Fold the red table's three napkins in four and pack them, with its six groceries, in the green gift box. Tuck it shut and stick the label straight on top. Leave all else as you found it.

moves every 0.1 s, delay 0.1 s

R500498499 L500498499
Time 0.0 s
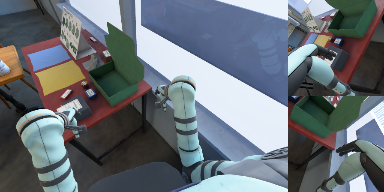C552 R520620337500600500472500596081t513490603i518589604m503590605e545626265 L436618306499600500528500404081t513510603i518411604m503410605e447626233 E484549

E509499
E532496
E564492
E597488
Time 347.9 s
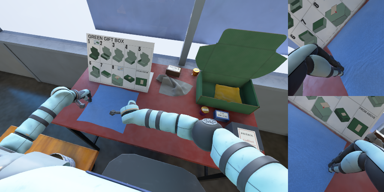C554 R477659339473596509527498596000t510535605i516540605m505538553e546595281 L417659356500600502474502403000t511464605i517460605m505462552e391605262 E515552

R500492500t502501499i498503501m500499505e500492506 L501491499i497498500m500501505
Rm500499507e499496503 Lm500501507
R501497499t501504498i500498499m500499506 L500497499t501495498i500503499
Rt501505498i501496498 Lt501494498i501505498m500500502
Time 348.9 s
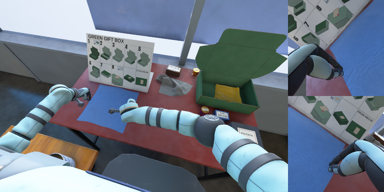C554 R477657339473596509527498596000t511535604i515543605m505536559e548593283 L417657356500600502474502403000t511465605i515457605m505463558e390604262 E515552

R502500503499499500500t501473500i499524501m500500504 L501500503t501526500i499474500m500500504
R502501503499499500500i499520499 L501500504499500500500t500521499i499480499
R502501503 L501501503498500500500
R501501502499500500500 L501501502
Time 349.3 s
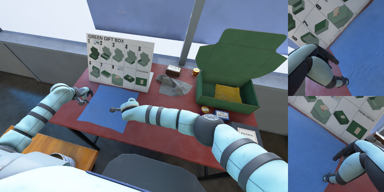C554 R477658340473596507526500597028t512511605i514567607m505536562e547592283 L418657357500600501475501403027t512488605i513432606m505463562e391604265 E515552

R501501501499499500500t500499500i499501499 L500501501t501502500
R501501501t501500500 L500501501t501500500i500501499
R502502500 L501501501
R502503500 L501502500
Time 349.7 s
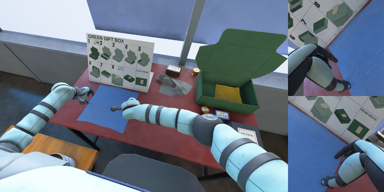C554 R477659342473596506525501597034t512507605i513571605m505536563e546592283 L417659358500600499474499403034t512493604i513429606m505463562e392604266 E515552

R501503500 L501503500499500501500
R501503499 L501503500
R501503499 L501503500500500500500
R501503499 L500503499
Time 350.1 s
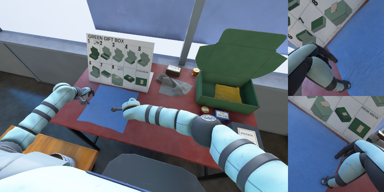C554 R478661342473596506525501597034t513508604i512571605m505536563e545592282 L418661359500600498474498403033t512492604i513430605m505463562e393605267 E515552

R501502499 L500502499
R501501499
L501499499
hold
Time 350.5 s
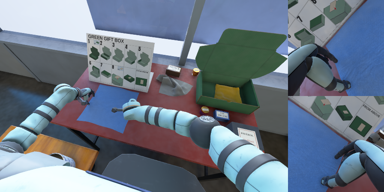C554 R478662342473596506525501597034t513508604i512571605m505536563e544593282 L417662359500600498474498403033t512492604i513430605m505463562e393605268 E515552

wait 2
R501499498 L501499499
R501500498 L501500499
R501501499 L501501499
R501502499 L501502498
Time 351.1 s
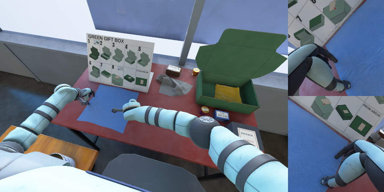C554 R478663342473596506525501597034t513508604i512571605m505536563e544593282 L418663359500600498474498403033t512492604i513430605m505463562e393606268 E515552

R501503498 L500503498
R501502498 L500503499
R501501499500501501500 L501501499
R501501499 L501500499
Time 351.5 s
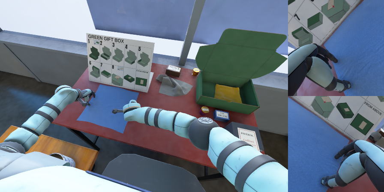C554 R478665342473596506525501597034t513508604i512571605m505536563e543594281 L418665359500600498474498403033t512492604i513430605m505463562e394606268 E515552

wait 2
Li499499501
hold
Rt500503500i500496500 Lt500497500i500503501
Rt500505500i500495500 L500501499t501493500i501506500
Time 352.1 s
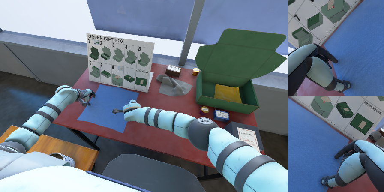C554 R478665342473596506526501597034t513508604i513571605m505536563e543594281 L418665360500600499474499403033t512492604i512430606m505463562e394606268 E515552

L500501499500500500500t501480498i502520497m500500498
Rt500507500i500492500m500500499 Lt500497500i500503500m500501500
Rt501520497i502479497m500500498 Lt500489498i501511498m500500499
Rt502532491i503468491m500500497 Lt501482495i502516495m500500497
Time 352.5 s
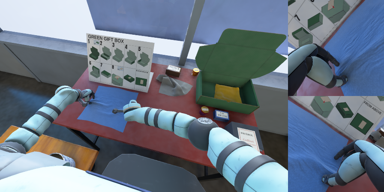C554 R478665342473596506526501597027t513512605i513566605m505536562e543594281 L418665360500600499474499403016t513481604i513441605m505464561e394606268 E515552

Lt501484496i501514496m500500497
Rt499490502i499512503m500500501 Lt500492499i500506499m500500497
Rt498478504i498524505 Lt500501502i499498502m500500497
Rt498475504i498526505 Lt499505503i499495503
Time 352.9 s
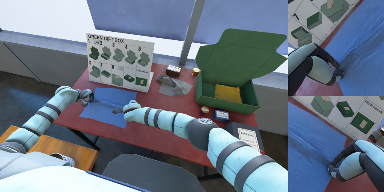C554 R478665342473596506526501597001t514529602i514550603m505536561e543594280 L418665359500600499474499403000t514468601i514453602m505463558e394606267 E515552

R501498498t498482502m500500501 Lm500500497
Rt499489500i499512500 Lt500502501i500499501
R500500500t500499500 Lt500499500
Rt501504500 Lt500499500
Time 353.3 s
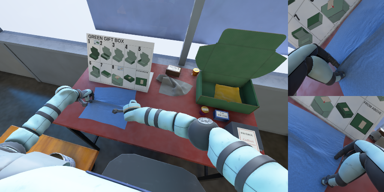C554 R478665342473596506526501597034t512507605i513570605m505536562e543594281 L418665359500600499474499403001t513471603i514450604m505463555e394606268 E515552

Rt501506500i500502500 Lm500500501
Ri500500501
Rt500504500i500498501
Rt500504499i500497500 Lt499501501i499499501m500500501
Rt499501500i500496500 Lt500501500m500500502
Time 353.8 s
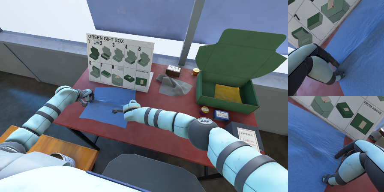C554 R478665342473596506526501597029t513512605i512571606m505536562e543594281 L418665359500600499474499403000t513470603i514450604m505463556e394606268 E515552

Ri500495500 Lt500496499i500503499m500500501
Rt500499500i500495500 Lt500495499i500504499m500499499
Ri500495500 Lm500500498
Ri500495500 Lm500500498
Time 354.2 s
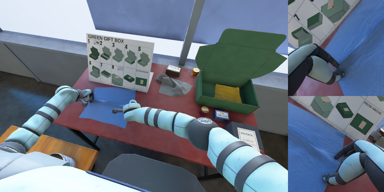C554 R478665342473596506526501597027t513514605i513569606m505536562e543594281 L417665359500600499474499403000t513469603i514452604m505463557e394606268 E515552

Lt500497499i500503499m500500498
Ri500496499
Lm500499498
hold
hold
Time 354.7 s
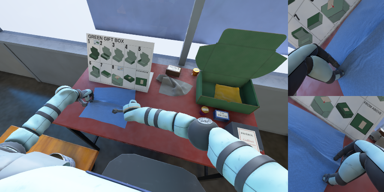C554 R478665342473596506526501597024t513513604i513564605m505536562e543594281 L418665359500600499474499403000t513467603i514453604m506463554e394606268 E515552

R501497499500499500500t500496500i500503500
R501494499t500495500i500504501
R500491499501498500500t500496500i500505501
R501490500501497499500t500499500
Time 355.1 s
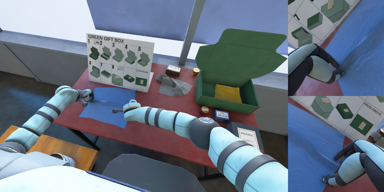C554 R478664342473596506525501597027t513511604i513566605m505536562e544594281 L418665359500600499474499403000t513467603i514453604m506462553e394606268 E515552

R501492501501497499500
R500494501501498500500
R500496503
R501497505
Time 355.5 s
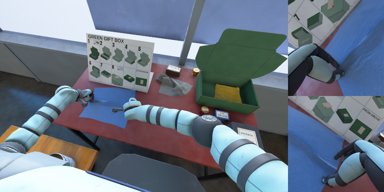C554 R478661343473596506521499598030t513510604i513568606m505536562e546593282 L418665359500600499474499403000t513467603i514453604m506462553e394606268 E515552

R500498506
R500498508
R501498507
R500498505
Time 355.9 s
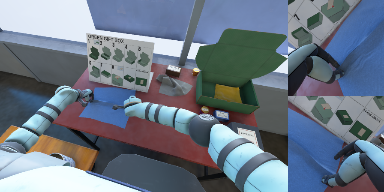C554 R478661346473596506521500598030t513510604i513568606m505536562e543591283 L418665359500600499474499403000t513467603i514453604m506462553e394606268 E515552

R500498503
hold
hold
hold
R501500499
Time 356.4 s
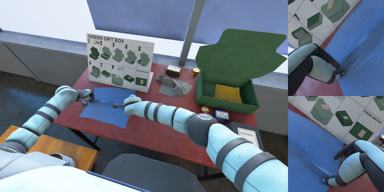C554 R478661348473596506521499598030t513510604i513568606m505536562e542591283 L418665359500600499474499403000t513467603i514453604m506462553e394606268 E515552

R501502499
R501503499
R501505499
R501505498500499500500
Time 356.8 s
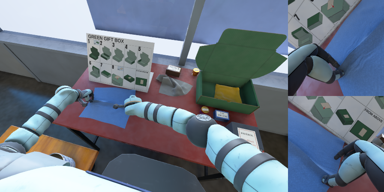C554 R478662348473596506521499598030t513510604i513568606m505536562e541591282 L418665359500600499474499403000t513467603i514453604m506462553e394606268 E515552

R501505499
R501504499501500500500
R501502499
R501501499
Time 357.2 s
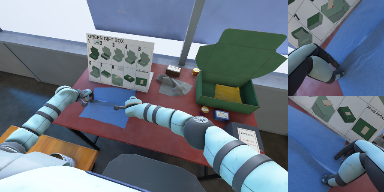C554 R478665348473596507520499598030t513510604i513568606m505536562e539592281 L418665359500600499474499403000t513467603i514453604m506462553e394606268 E515552

hold
hold
Rt499506500i500495500
hold
hold
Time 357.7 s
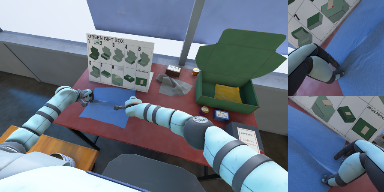C554 R478665348473596506520499598029t513510604i513567606m505536562e539592281 L418665359500600499474499403000t513467603i514453604m506462553e394606268 E515552

Ri500494500
Rt499505500i500494500
R501501499i500494500
Ri500493500
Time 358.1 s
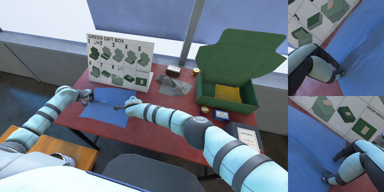C554 R478665348473596507520499598024t513513604i513561606m505536562e539592281 L418665360500600499474499403000t513467603i514453604m506462553e394606268 E515552

Rt499505500i500493500
Ri500493500
Rt499505500i500493500
Rt499506500i500492500
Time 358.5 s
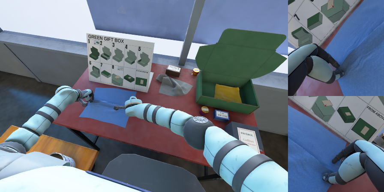C554 R478665348473596507520499598018t513515605i513555606m505536562e539592281 L418665360500600499474499403000t513467603i514453604m506462553e394606268 E515552

Ri500492500
Rt499506499i501492499
Rt499506500i501491499
Rt499506500i501492498
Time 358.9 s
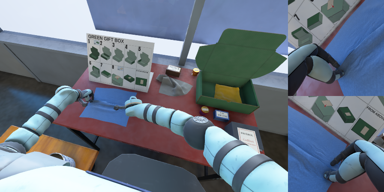C554 R478665348473596507520499598010t513519605i513547606m505536562e539592281 L418665359500600499474499403000t513467603i514453604m506462553e394606268 E515552

hold
Rt499507500i500496499
Rt499508499
Rt499509499i500498499
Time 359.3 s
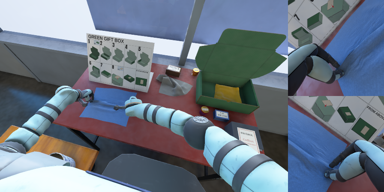C554 R478665348473596506520499598004t513522605i514541605m505536562e539592282 L418665360500600499474499403000t513467603i514453604m506462553e394606268 E515552

Rt499509499
Rt499509499
Rt499508499
Rt499503499i500499500
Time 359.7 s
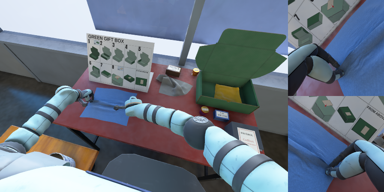C554 R478665348473596506520499598000t514527605i514540604m505536562e539592282 L418665360500600499474499403000t513467603i514453604m506462553e394606268 E515552

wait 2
Rt499505499i500501500
Rt499510498i501496499m500500499
Rt499513497i501493497m500500497
Rt499514497i501492497
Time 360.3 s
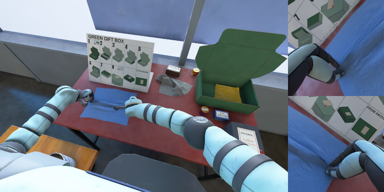C554 R478665348473596507520499598000t514528605i515541605m505536562e539592282 L418665360500600499474499403000t513467603i514453604m506462553e394606268 E515552

Rm500500497
Rm500500497
Rt500512496
Rm500500497
hold
Rm500500497
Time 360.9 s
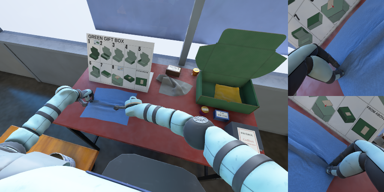C554 R478665348473596507520499598000t514529605i514541605m506536556e539592282 L418665360500600499474499403000t513467603i514453604m506462553e394606268 E515552

Rt500513496
R501500499 L501497500
R501497499m500501498 L501495500
R501492499 L501491499
R502487498t500511497i502492497 L501487498
R501485497t499509498i501494498m500500501 L501485498
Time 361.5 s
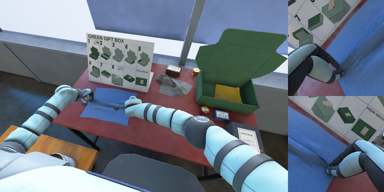C554 R478663348473596507521499598000t514529605i514541605m506537553e541592281 L418663359500600499474499403000t513467603i514453604m506462553e394606267 E515552

R501485498t499508498i501495498m500500503e506493506 L501485498
R501487498t499509498i500494498 L500487499
R501490498m500500503 L500490500
R501493499 L501493499
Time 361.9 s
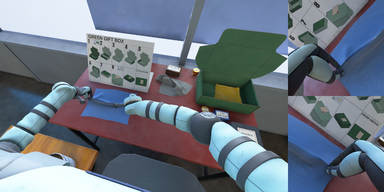C554 R478658348473596507520498598000t514529606i514541605m506537555e544590284 L418658359500600499474499403000t513467603i514453604m506462553e391604267 E515552

hold
hold
hold
R501492498 L501493499
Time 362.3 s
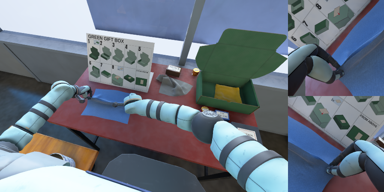C554 R478657347473596507521499598000t514530606i514542605m505537557e545589284 L418657359500600499474499403000t513467603i514453604m506462553e391603267 E515552

R501486498e503491507 L501486499
R501480497500500499500e504485511 L501480499
R501476496499501498500e506485509 L501476498501500500500
R502476494 L501475497
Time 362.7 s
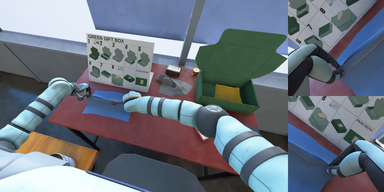C554 R478650347474596507521499598000t514530606i514542605m505537557e548586287 L418651359500600499475499403000t513467603i514453604m506462553e389602267 E515552

R503476494500501499500 L501475497
R503477493500501498500e506497502 L503477497
R506479492499501497500 L505479496
R512479489499501497500t499509497 L511479493
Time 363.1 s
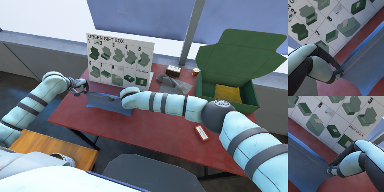C554 R479641344477597507522499597000t514530606i514542605m505537557e552583289 L419641358500600500475500403000t513467603i514453604m506462553e386598267 E515552

R518479486499501497500 L518478489
R523480483498501497500 L524479485
R528482482498501496500t500510497i502492497 L529481483
R530485481499501496500t500511497i502491497m500500499e527495501 L531485483e504506502
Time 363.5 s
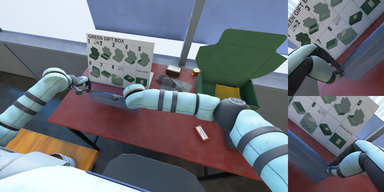C554 R488632338482598505524500597000t514530605i514542605m505537557e560582290 L427633353500600500475500403000t513467603i514453604m506462553e384596267 E515552

R530489481499501496500t500512496i502490496 L531489483
R528494482498501497500t500512496m500500498 L530493483500501500500
R527497483498501497500t500513496i501489495m500500498 L527496484
R527499483499501497500m500500498 L526498485
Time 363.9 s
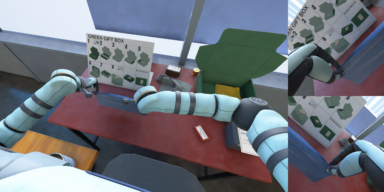C554 R500628331486599504525500597000t514530605i515543605m506537555e572580289 L440629346500600500474500403000t513467603i514453604m506462553e386598268 E515552

R527499483499500497500 L527499484
R527500483499500498500t499512496m500501499e524497493 L528499484
R528500483499500498500 L529499484
R528500483499500498500m500500499 L529499484
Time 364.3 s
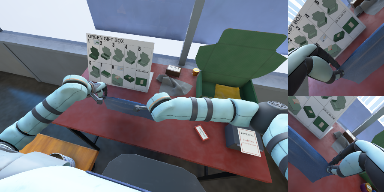C554 R512629324490599503525500597000t514531605i516544606m506538554e583581286 L452629340500600500474500403000t513467603i514453604m506462553e390602270 E515552

R529500484499500497500t499511497i500488496 L529500483
R529501484t499510497i500489496 L529500483
R528501484499500498500t499511497 L529500484
R524501486499500498500t500512496i502488495 L524500487
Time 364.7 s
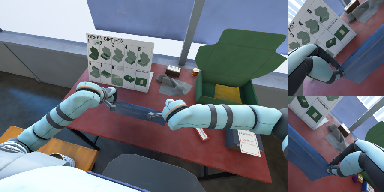C554 R523629318492600502525500597000t514531605i514543606m506538553e594580281 L463630334500600500474500403000t513467603i514453604m506462553e398608272 E515552

R517500490 L517500490
R509499495500500499500t500509497i501491497m500500501 L509500494
Rt499507498i499492497m500500502
Rm500500503
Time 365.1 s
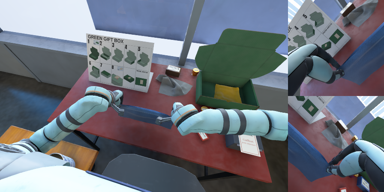C554 R531630314494600502525500597000t514531605i516543606m506537553e601579277 L470630330500600500474500403000t513467603i514453604m506462553e403612273 E515552

R499499499
Rm500499502
hold
hold
